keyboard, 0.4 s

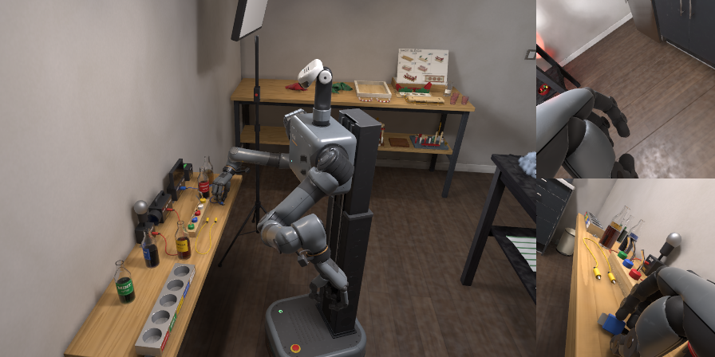R -226 1057 1685, -11 92 -37, -52 -37 -77, 17, tips 17 30 124, 25 64 125, 6 63 125, -13 40 67. L 161 834 787, -24 96 -10, -95 -22 23, 10, tips 17 -28 108, 26 -65 109, 6 -44 75, -13 -41 67. Base. Camera 1084, 0 49 87, 100 -1 0

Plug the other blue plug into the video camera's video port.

R> a5 f3 s9 x1
